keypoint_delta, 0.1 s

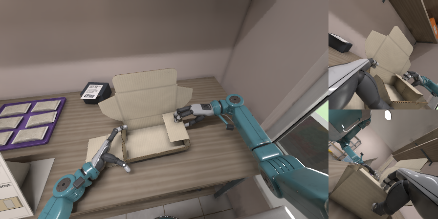R 77 479 362, -67 74 -6, -74 -67 -6, 51, tips 15 14 125, 21 80 126, 4 79 125. L -131 485 249, 96 14 22, 20 19 -96, 96, tips 15 36 106, 21 -130 107, 6 -130 108. Base. Head -11 48. Camera 556, 0 74 67, 100 0 0

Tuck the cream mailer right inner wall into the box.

R500502500499498500505505501t500500500m500494499 L504503497503499509494503508t500500500i500500500m496500500 B500500500 E500500
